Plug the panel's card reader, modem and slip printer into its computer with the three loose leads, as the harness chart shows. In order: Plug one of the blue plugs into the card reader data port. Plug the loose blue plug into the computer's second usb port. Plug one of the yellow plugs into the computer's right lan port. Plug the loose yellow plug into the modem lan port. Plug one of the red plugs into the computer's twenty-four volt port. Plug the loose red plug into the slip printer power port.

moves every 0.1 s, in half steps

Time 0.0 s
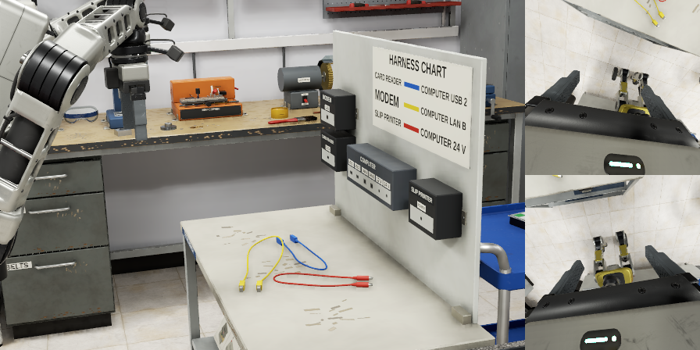C514 R441571606500600500534500406110e424534538 L427564708500600500534500406110e364543702

hold
B500500503
B500500512
B500500523
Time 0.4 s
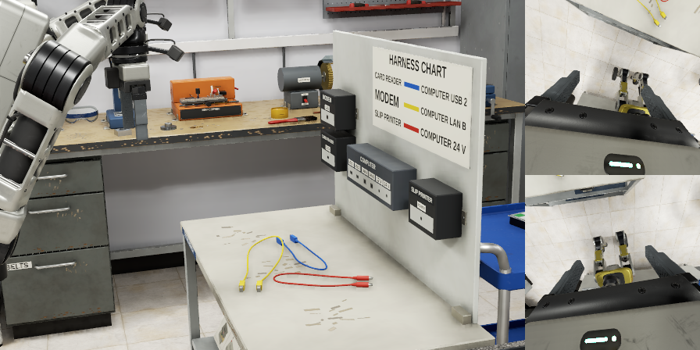C514 R440571608500600500536500407110e425534539 L425564709500600500536500407110e362543702

B500500535
R499500503 L499500503 B500500545
B500500555
L496500501 B500500562
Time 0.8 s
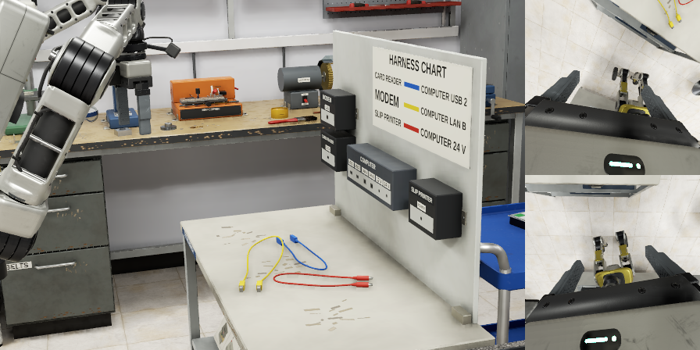C514 R438571620500600500549500413110e432534549 L407564719500600500549500413110e348543702

B500500568
B500500573
B500500576
B500500577
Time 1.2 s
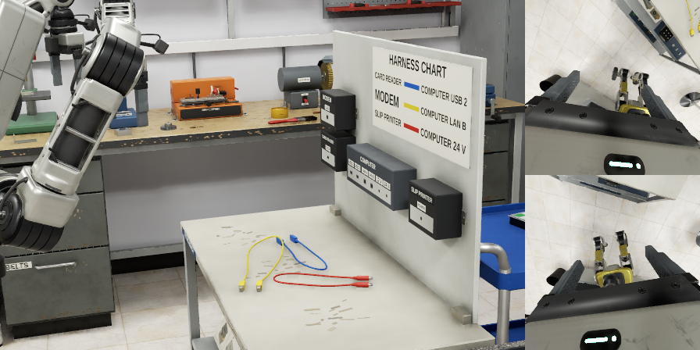C514 R430571638500600500567500426110e441534567 L378564727500600500568500426110e325543698

B500500577
B500500574
B500500569
R500500500 B500500563
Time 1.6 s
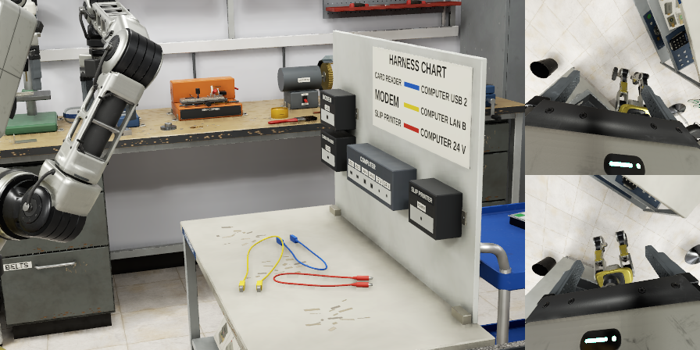C514 R419571654500600500582500443110e445534587 L349564729500600500582500443110e303543688

B500500556
B500500547
L502500499 B500500536
R502500499 B500500525
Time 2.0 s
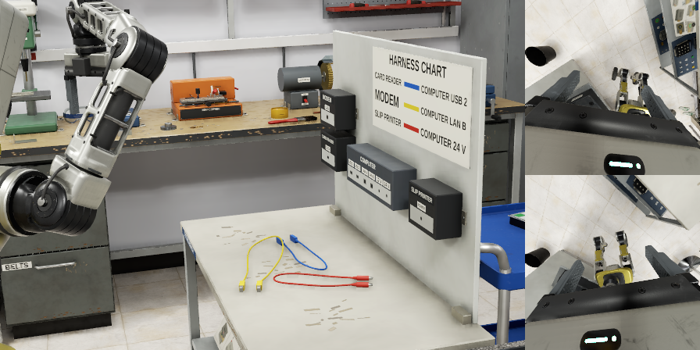C514 R411571662500600500589500454110e446534600 L332564727500600500589500454110e290543680

L503500501 B500500514
R502500499 L503500501 B502500505
R502500499 B509500500
B521500499
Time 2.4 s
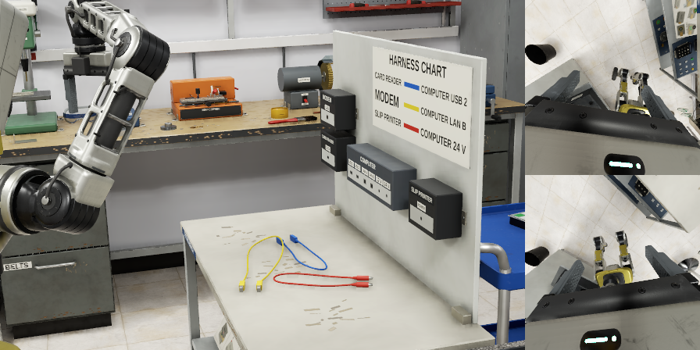C514 R411570664500600500590500456110e447534604 L331564728500600500590500456110e289543679

B533500499
B543500500
B551500500
B557500500
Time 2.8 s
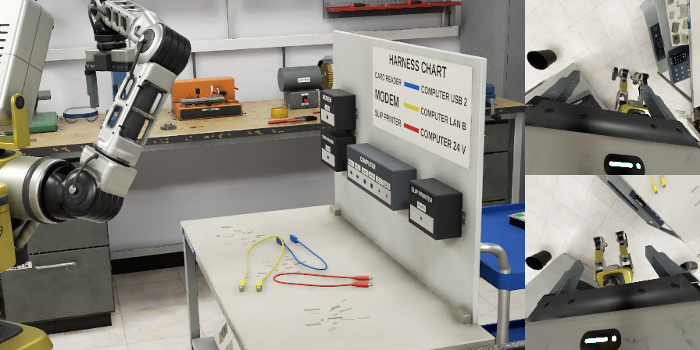C514 R420571682500600500590500455110e454534619 L340564746500600500590500456110e297543695

B562500499
B564500499
B565500499
B563500500
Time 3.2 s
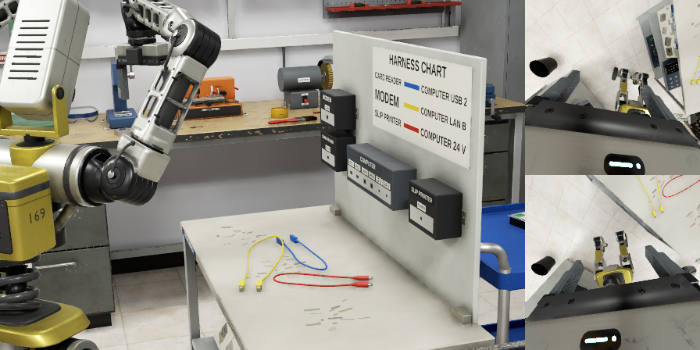C514 R433571708500600500589500455110e467534644 L353564772500600500589500455110e310543721

B559500500
B553500499
B546500499
B537500500
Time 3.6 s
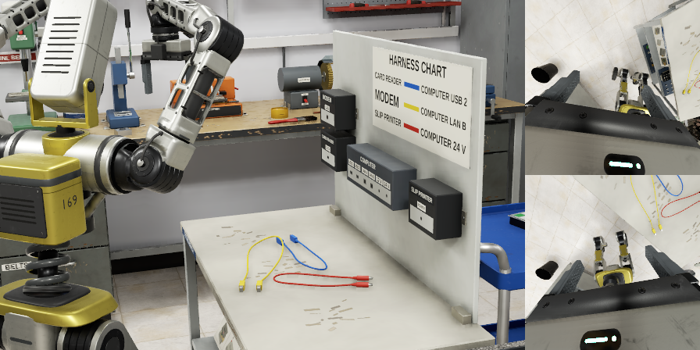C514 R444571728500600500589500455110e478534666 L364565793500600500589500455110e321543742

B526500500
B514500500
B504500498
B500500492
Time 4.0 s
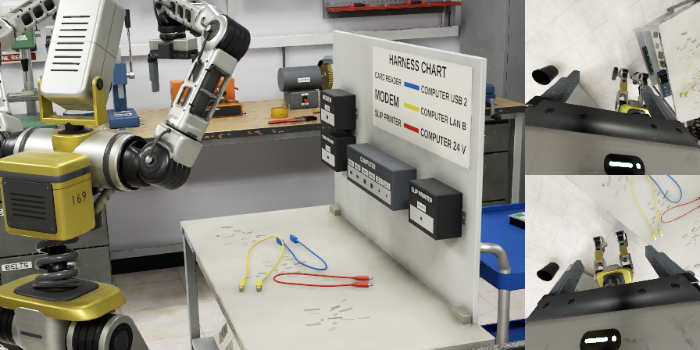C514 R446571732500600500589500455110e481534672 L366564797500600500589500455110e324543749

B499500482
B500500471
R502500499 L504500501 B501500461
B501500453
